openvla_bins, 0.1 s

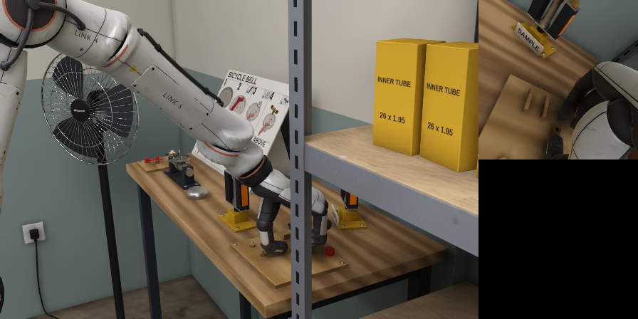R 110 183 1066, 4 95 30, 97 -12 23, 12, tips 24 43 154, 25 91 156, 9 62 106, -14 57 94, -30 55 84. Camera 506, -4 -95 -30

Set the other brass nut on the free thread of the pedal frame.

128 129 128 127 128 128 23 128 128 128 128 128 128 128 128 128 128 128 128 128 128 128
